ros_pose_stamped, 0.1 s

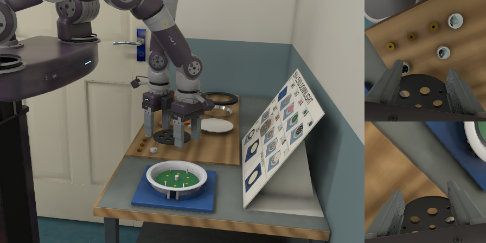R 443 118 73, 2 0 -100, -42 -91 -1, 64. L 332 170 71, -2 2 -100, 43 90 0, 64. Base. Camera 718 -951 553, -25 90 -36, 96 28 4
right_pose: {position: {x: 0.4433, y: 0.1180, z: 0.0728}, orientation: {x: -0.976, y: 0.215, z: -0.010, w: 0.004}}
right_gripper: {position: 0.0642}
left_pose: {position: {x: 0.3319, y: 0.1701, z: 0.0712}, orientation: {x: -0.219, y: -0.976, z: -0.005, w: 0.012}}
left_gripper: {position: 0.0643}
base: {forward: 0.0000, left: 0.0000, turn_left: 0.000}

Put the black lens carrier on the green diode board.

right_pose: {position: {x: 0.4570, y: 0.0812, z: 0.0729}, orientation: {x: -0.980, y: 0.196, z: 0.000, w: 0.004}}
right_gripper: {position: 0.0631}
left_pose: {position: {x: 0.3553, y: 0.1244, z: 0.0746}, orientation: {x: -0.200, y: -0.980, z: -0.001, w: -0.001}}
left_gripper: {position: 0.0632}
